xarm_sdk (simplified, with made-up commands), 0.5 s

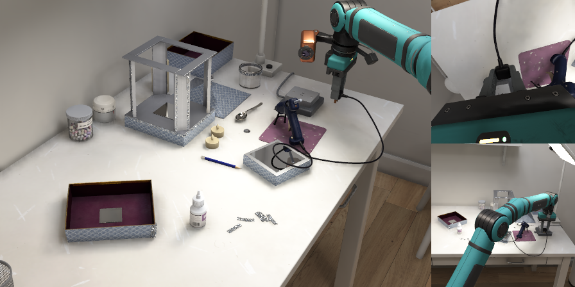R 736 -635 857, 1 0 -100, 0 100 0, 29. Camera 263 940 1714, 40 -74 -54, -87 -49 4
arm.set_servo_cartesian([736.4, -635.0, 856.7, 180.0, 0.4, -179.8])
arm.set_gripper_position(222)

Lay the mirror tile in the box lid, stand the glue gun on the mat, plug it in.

arm.set_servo_cartesian([835.8, -666.5, 862.2, 179.7, 0.1, -179.8])
arm.set_gripper_position(0)
